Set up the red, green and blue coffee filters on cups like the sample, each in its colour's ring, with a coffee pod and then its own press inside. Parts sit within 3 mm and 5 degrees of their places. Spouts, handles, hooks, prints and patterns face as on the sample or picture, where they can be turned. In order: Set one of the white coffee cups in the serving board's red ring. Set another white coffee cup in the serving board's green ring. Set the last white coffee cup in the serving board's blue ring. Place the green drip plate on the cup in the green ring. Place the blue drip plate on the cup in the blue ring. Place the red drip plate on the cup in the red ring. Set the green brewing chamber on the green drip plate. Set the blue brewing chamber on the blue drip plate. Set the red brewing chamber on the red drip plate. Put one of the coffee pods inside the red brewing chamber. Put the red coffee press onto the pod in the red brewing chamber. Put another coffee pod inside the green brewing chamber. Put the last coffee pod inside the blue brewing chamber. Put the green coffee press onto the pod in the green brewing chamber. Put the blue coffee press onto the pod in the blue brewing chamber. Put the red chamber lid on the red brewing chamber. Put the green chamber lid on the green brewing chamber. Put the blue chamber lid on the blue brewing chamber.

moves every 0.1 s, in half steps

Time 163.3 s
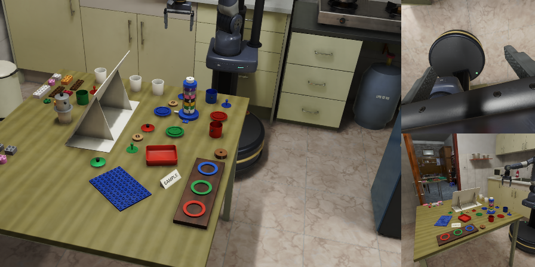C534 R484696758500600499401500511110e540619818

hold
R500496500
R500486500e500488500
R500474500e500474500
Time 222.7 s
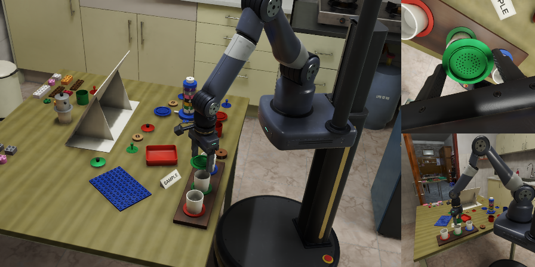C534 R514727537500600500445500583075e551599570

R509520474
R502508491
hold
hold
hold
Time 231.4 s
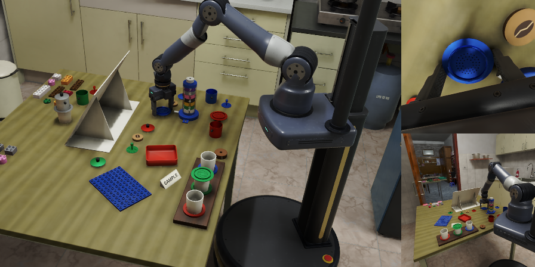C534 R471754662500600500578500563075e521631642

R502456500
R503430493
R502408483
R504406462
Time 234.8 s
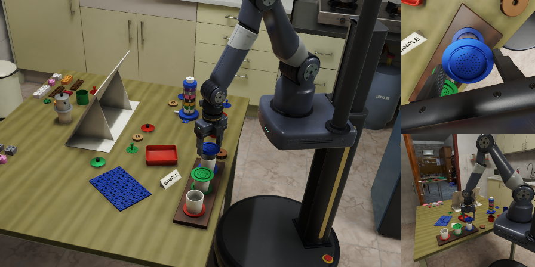C534 R520729562500600499578500563075e550594580

hold
R502510500
R502522500
R502526500
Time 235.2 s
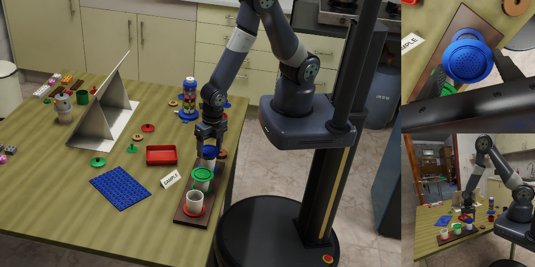C534 R520733561500600499578500563075e548596579

R500524502
R500518502
R500514502
R500508502
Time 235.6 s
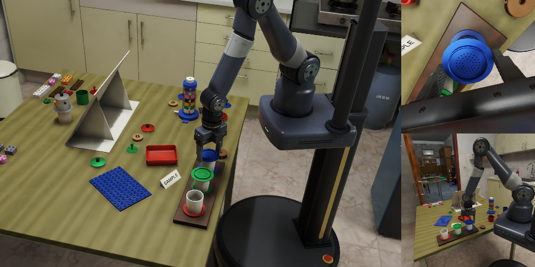C534 R520737561500600499578500563075e545599577

hold
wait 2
R502498500500500500522
hold
hold
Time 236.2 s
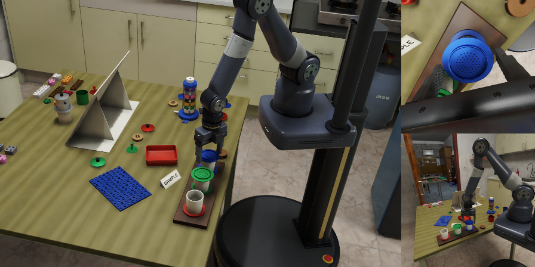C534 R520737561500600500578500563088e545599577

hold
hold
hold
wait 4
R500488502
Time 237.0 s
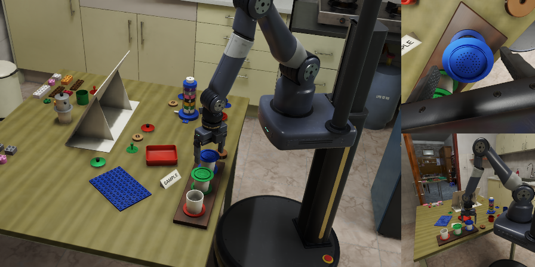C534 R520737561500600500578500563097e545599577

R500470502
R504456520500506502500
R507450552502516502500
R512460581502524502500
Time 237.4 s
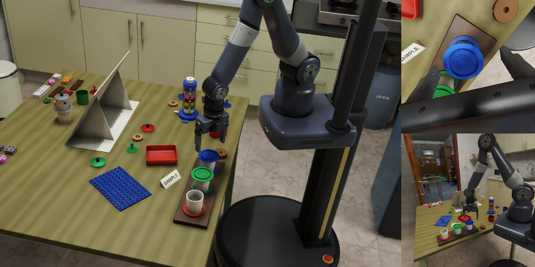C534 R521727569499600500583501556097e551593583

R514478599502528502500
R515490605504530501500
R513496608505530503500
R513500608505528503500
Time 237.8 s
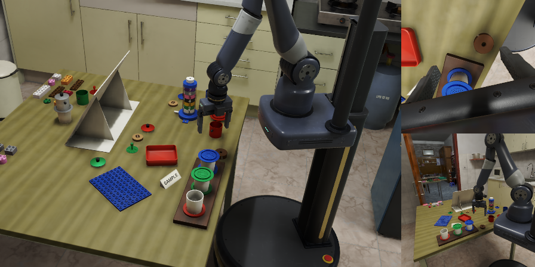C534 R524726592498600503593501537097e553588596

R516500609504530501500
R516500609506530501500
R516500609506528501500
R516500609504530501500
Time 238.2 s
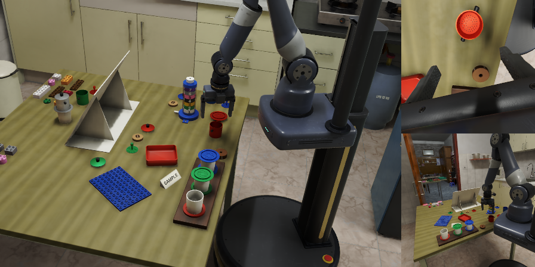C534 R527726616498600506599501515097e553587609

R513498608504530501500
R514500610506530501500
R514502610506530499500
R515512607506528499500
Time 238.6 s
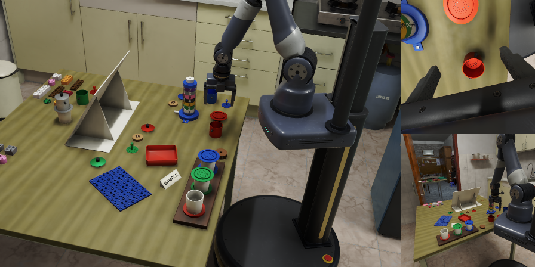C534 R530726636500600509600501495097e554587623

R514526603506528499500
R512546592506530499500
R510570572506530499500
R506574546504524499500
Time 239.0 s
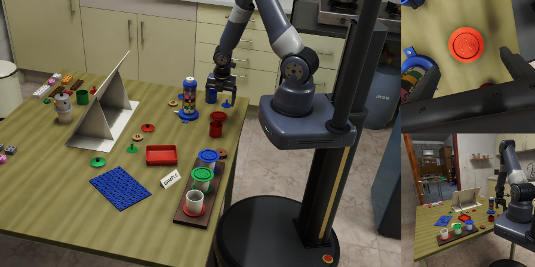C534 R533738657504599512596500470097e548596639

R501562522504518499500
R499538506504512501500
R500516500
R500504500500500500500
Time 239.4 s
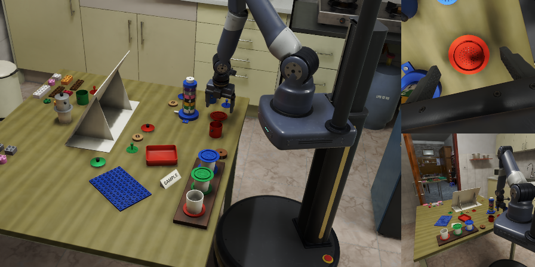C534 R533745659504599514593501464097e541604644

hold
hold
R502498500
R502500500500504500500
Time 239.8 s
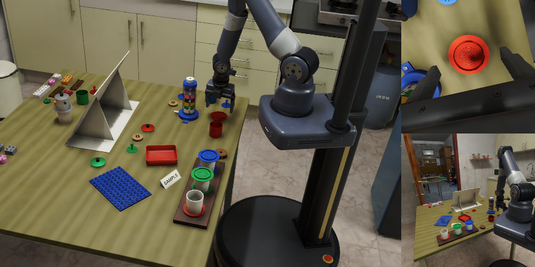C534 R533745659505599514593501464097e541604644

R500506502500508500500
R500512502500514500500
R500514500500518500500
R502514500500518500500
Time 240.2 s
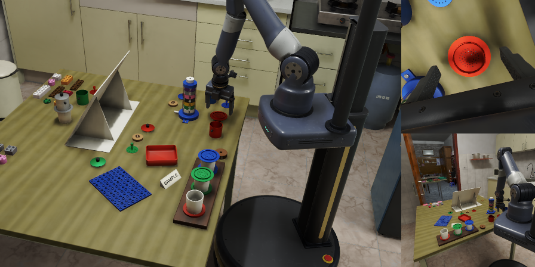C534 R533748659506599513588500453097e540606646

R502516500500520500500
R500516500500518500500
R500518498500516500500
R500520500500512502500
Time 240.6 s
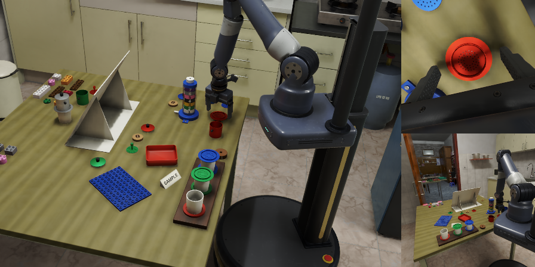C534 R533752659508599512582501442097e537610647

R502522500
R502518500500502500500
hold
hold
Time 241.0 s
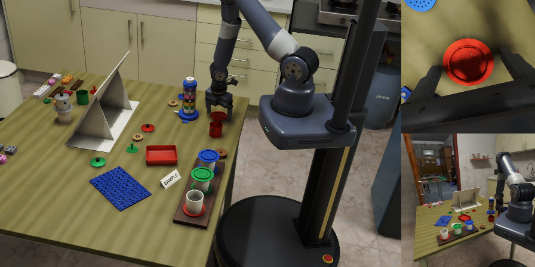C534 R533755659508599512581501441097e535613649

hold
R500500500500500500476
hold
hold
hold
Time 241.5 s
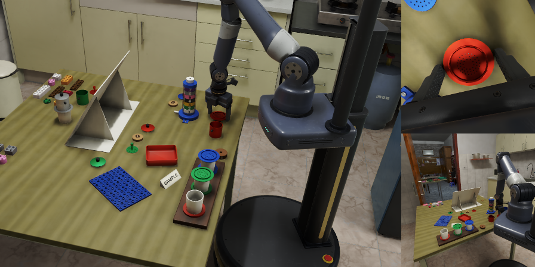C534 R533755659508599512581501441079e535613649

hold
hold
R502488500
R502470500500500500497
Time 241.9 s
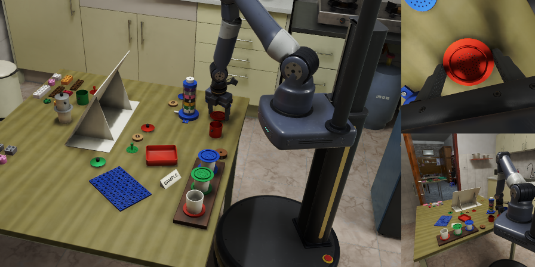C534 R533755659508599512581501441076e536612648

R501446496500496500500
R499420488500490500500
R496410470500486500500
R493416448500484500500
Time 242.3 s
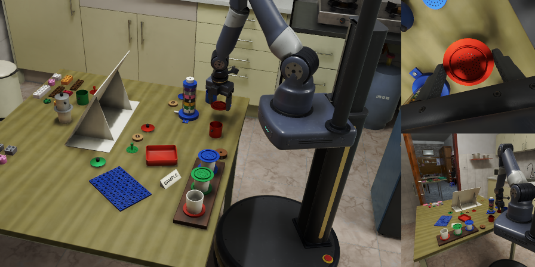C534 R533738656507599512584501446075e545599640

R488428429500484500500
R487446413500484500500
R485464405500484500500
R484478401500484500500
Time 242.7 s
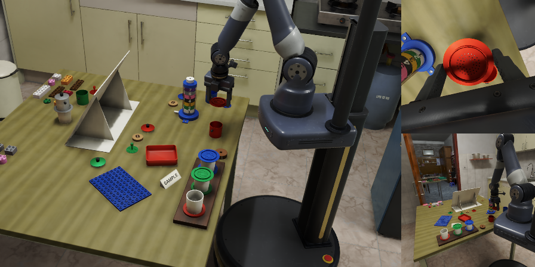C534 R530727640505599513590501456075e553588622

R484488399498484498500
R483496395498484498500
R482500398498486500500
R482500398498486500500
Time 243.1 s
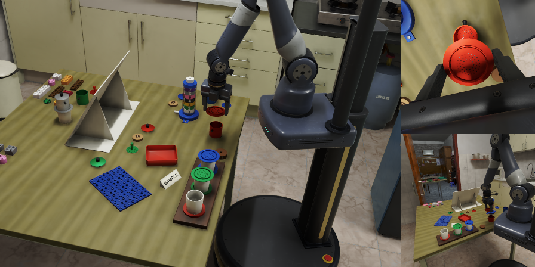C534 R526724615504599514595501468075e553587608

R484500397500484500500
R483502395500484500500
R484502397498484500500
R481502396498484500500
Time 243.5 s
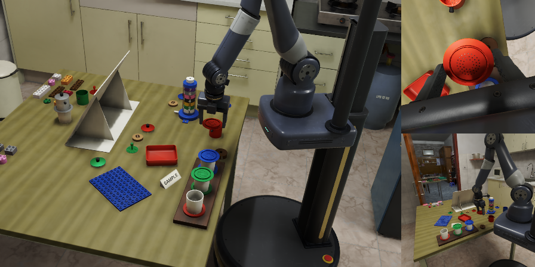C534 R523724592502599514598501480075e553589594

R481502396498484500500
R481502396498486500500
R482500398498486500500
R482500400498484500500
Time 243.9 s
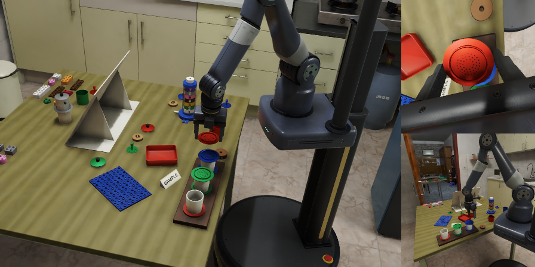C534 R519724568500599514600501492075e553592581

R482500400498484500500
R484500397500484500500
R484500399500484500500
R484500397498484500500
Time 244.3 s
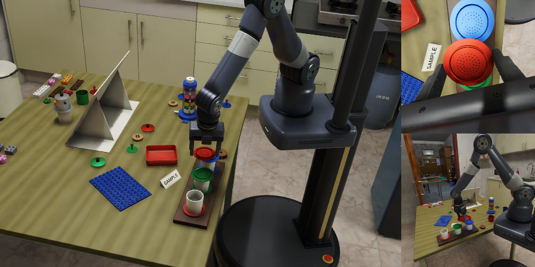C534 R515724545499599514600501504075e553598570

R483502401498484500500
R482504400498484500500
R482506400500484500500
R485510403500486500500
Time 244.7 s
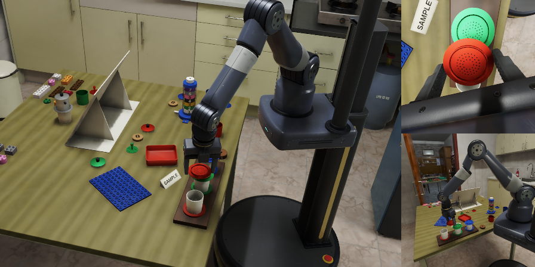C534 R511725523497599514599500517075e552606558

R488514419498488500500
R490520447498490500500
R494516471498494500500
hold
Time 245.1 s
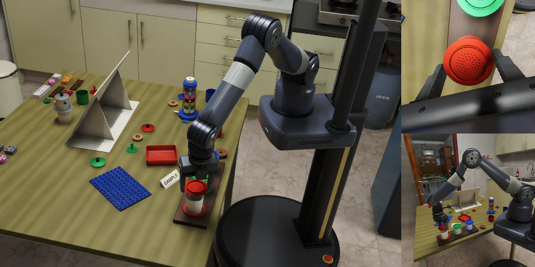C534 R509729509496599513597500524075e551615551

hold
hold
hold
hold
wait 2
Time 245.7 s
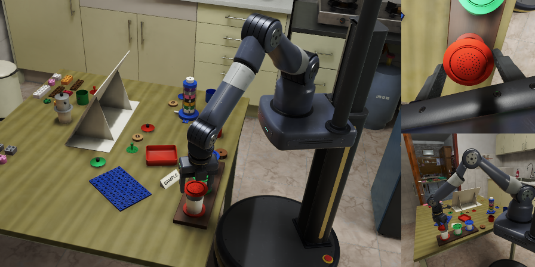C534 R509729509496599513597501524075e551615551

R501510504
R501522504
R501526504
R500520502
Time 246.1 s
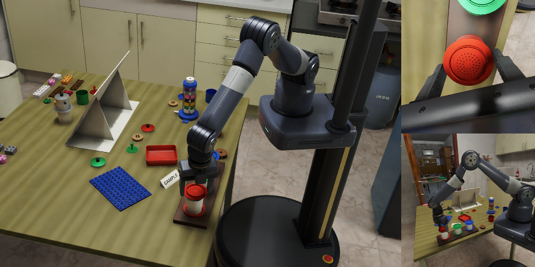C534 R509733509496599513597500524075e550617550

R500518502
R500514502
R502508502
hold
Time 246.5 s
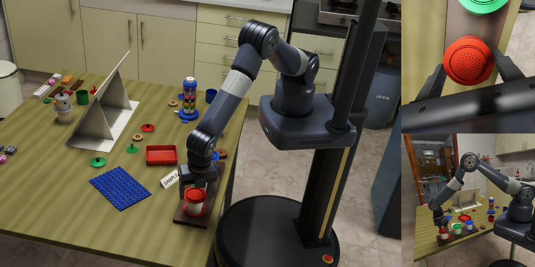C534 R509736509496599513597500524075e549619549

hold
hold
R500498502500500500516
hold
hold
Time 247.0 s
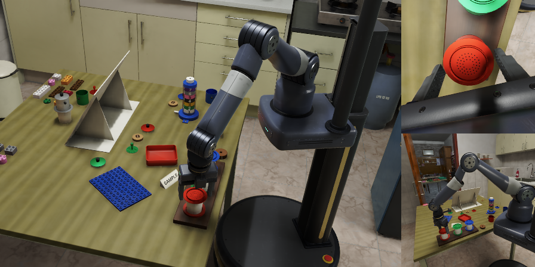C534 R509736509496599513597500524086e549619548

hold
hold
hold
R500488502
R500474502
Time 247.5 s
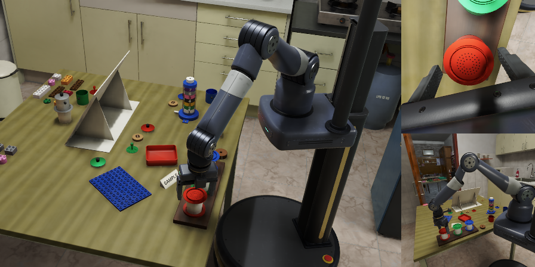C534 R509735509496599513597500524091e549619549

R502452502
R502426502496498499500
R502410502493498497500
R505406503491500498500
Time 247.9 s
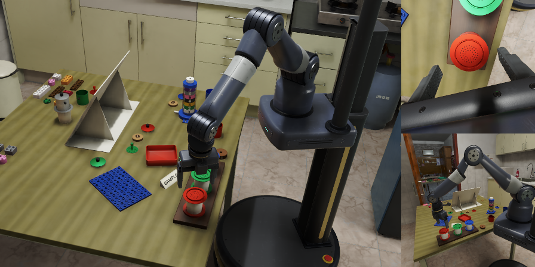C534 R509721509497599510597500525091e552610554

R511412506491500498500
R521422514491500498500
R527448521493500497500
R530480524496500499500
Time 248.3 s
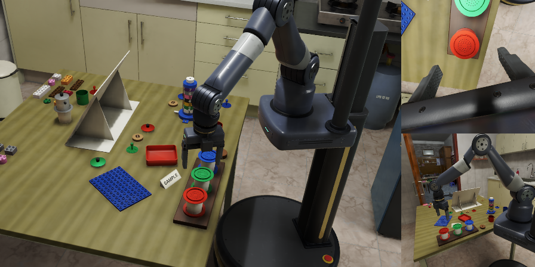C534 R513705512499600504597500525091e558599562

R525498519
hold
R503498503500500498500
hold
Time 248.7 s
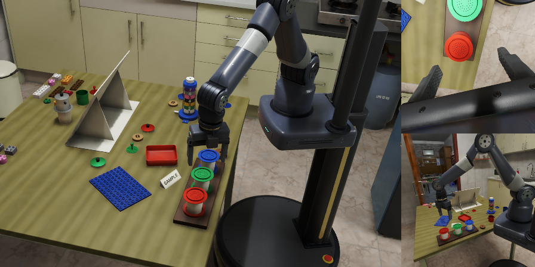C534 R516705514499600503597500525091e560596564

hold
B497498500
B490493500
R503498503 B480486499
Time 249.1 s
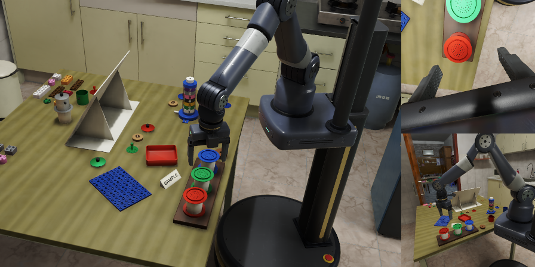C534 R517705514499600503597500525091e562596566

B470480499
B462474499
B455469499
B451466499
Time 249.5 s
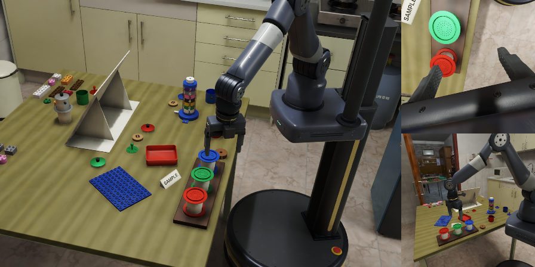C534 R532705529499600503597500524091e576596580

B449465499
B449465499
B451467499
B456470499
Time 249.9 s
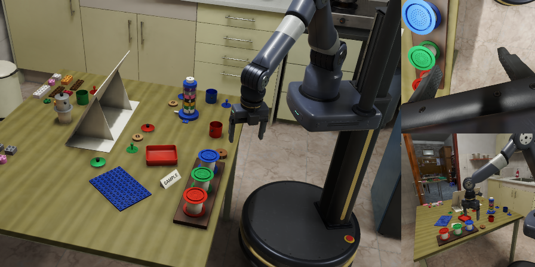C534 R551705548499600503597500524091e595596598

B461474499
B469479499
B479485499
B490493500
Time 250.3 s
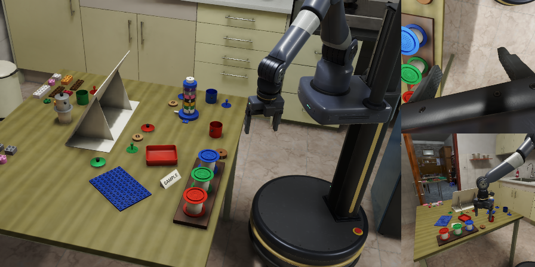C534 R563705559499600503597500524091e607596610

B497495500
B498488501
B495476501
B492464502
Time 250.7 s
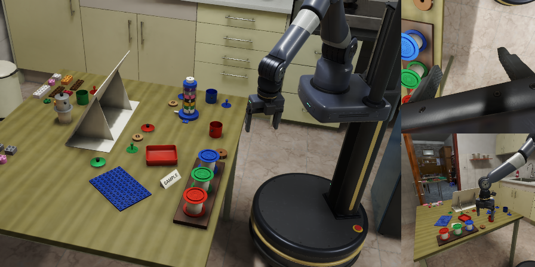C534 R564705565499600503597500524091e608596616

B490454503
B488447503
B487441503
B487439504
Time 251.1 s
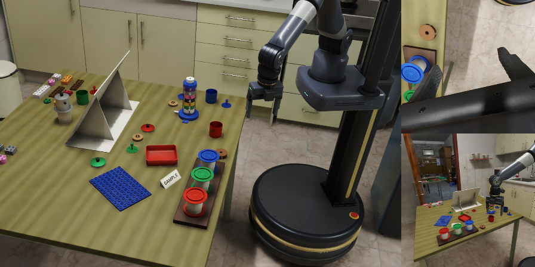C534 R567705588499600503597500525091e610596639

B487439504
B487441503
B488446503
B489453503
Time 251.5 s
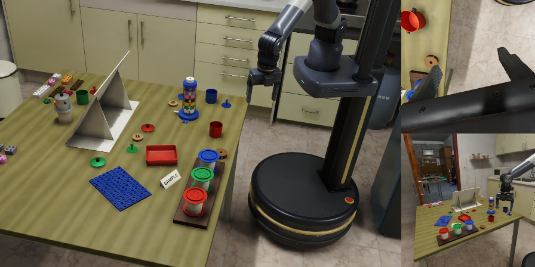C534 R569705614499600503597500526091e612596664

B491462503
B494472502
B497484501
B500493500
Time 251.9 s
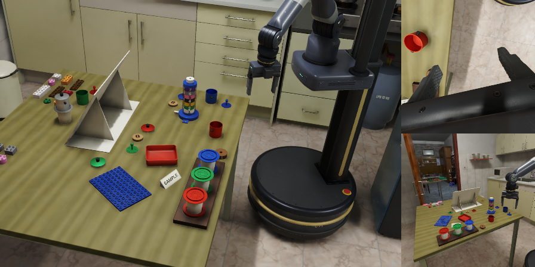C534 R570705627499600503596500527091e613596677

B503493500
B506486500
B510476499
B514466499
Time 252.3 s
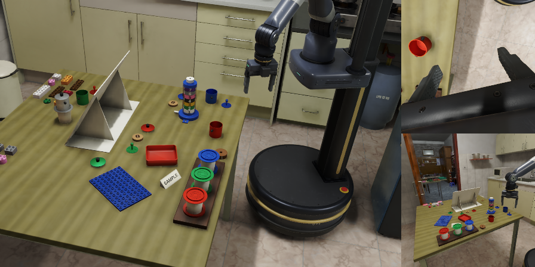C534 R568705630499600503596500527091e610596683

B518458499
B521452499
B523448499
B524444499
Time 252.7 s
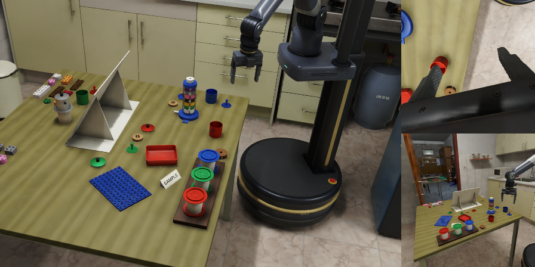C534 R554705651499600503597500526091e597596702

B526440498
B527438498
B527438499
B526438499
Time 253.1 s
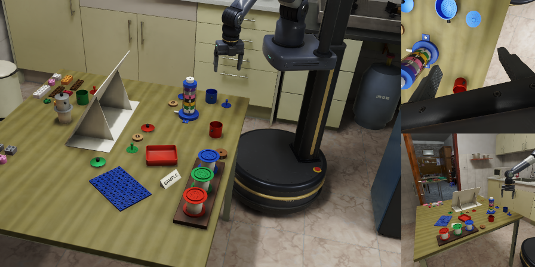C534 R537705676499600503597500526091e581596726

B525441498
B524445498
B522451499
B519457499
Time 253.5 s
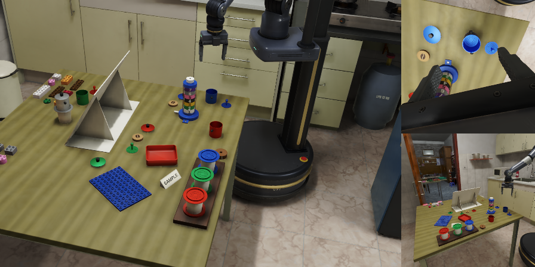C534 R524705696499600503597500525091e566596749

B516463499
B512471499
B508480500
B505489500
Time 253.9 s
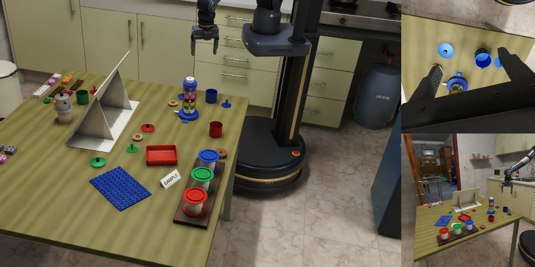C534 R514705711500600503597500525091e558596761

B503497500
B507500500
B516500500
B526500499
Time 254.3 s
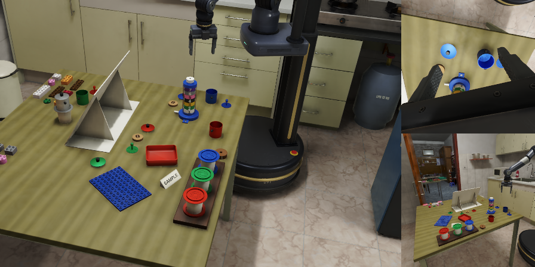C534 R512705711499600503597500525091e555596761

B534500499
B541500499
B548499499
B554499498
